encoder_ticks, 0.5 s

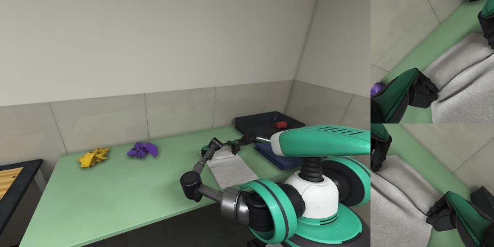R joints 87 36 -72 92 47 -72 51, 653 -103 18, 2 0 -100, 100 8 2, 0, tips 15 38 125, 20 52 126, 4 50 124, -12 47 122, -28 49 109. L joints 87 35 -72 91 45 -72 52, 657 101 19, 3 0 -100, -100 6 -3, 0, tips 15 -38 124, 22 -52 126, 3 -51 125, -13 -47 121, -28 -49 109. Torso joints 144. Base. Camera -198 594 774, 84 -31 -45, -34 -94 1
3035,2458,1225,3095,2578,1232,2630,0,15,38,125,20,52,126,4,50,124,-12,47,122,-28,49,109,3036,2446,1225,3083,2565,1228,2643,0,15,-38,124,22,-52,126,3,-51,125,-13,-47,121,-28,-49,109,144,0,0,2048

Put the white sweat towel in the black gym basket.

3059,2461,1246,3109,2596,1200,2619,0,20,77,105,18,29,115,5,41,119,-12,48,122,-28,49,109,3063,2449,1245,3100,2588,1189,2626,0,20,-75,105,19,-30,116,4,-42,120,-13,-47,122,-28,-49,109,144,0,0,2048
